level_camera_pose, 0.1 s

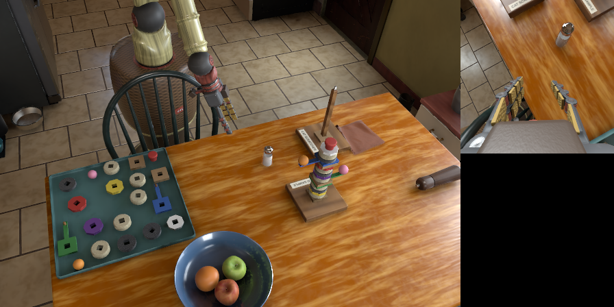R 7 1019 1109, 35 94 -3, -11 1 -99, 65. Base. Camera 1130, 1 73 68, 100 -1 0
R502755527535594497489501401065 B500500500

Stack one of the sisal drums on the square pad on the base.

R488755525535593493477501403065
